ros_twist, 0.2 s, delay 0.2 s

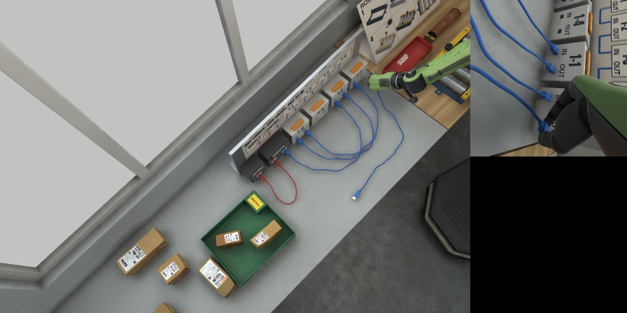R 327 -646 69, -32 -61 -73, 93 -36 -11, 2, tips 15 34 124, 16 59 125, 7 45 63, -10 43 56. Base. Camera 1033 -43 1621, -3 -36 -93, -88 46 -15

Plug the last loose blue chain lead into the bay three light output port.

twist: {linear: {x: 0.000, y: 0.000, z: 0.000}, angular: {x: 0.00, y: 0.00, z: 0.00}}
gripper: {position: 0.000}
thumb: {thumb_x: -0.005, thumb_y: -0.042, thumb_z: 0.014}
index: {index_x: -0.008, index_y: 0.036, index_z: 0.015}
middle: {middle_x: 0.000, middle_y: 0.003, middle_z: -0.006}
ring: {ring_x: 0.000, ring_y: 0.000, ring_z: 0.000}
cmd_vel: {linear: {x: 0.000, y: 0.000}, angular: {z: 0.00}}
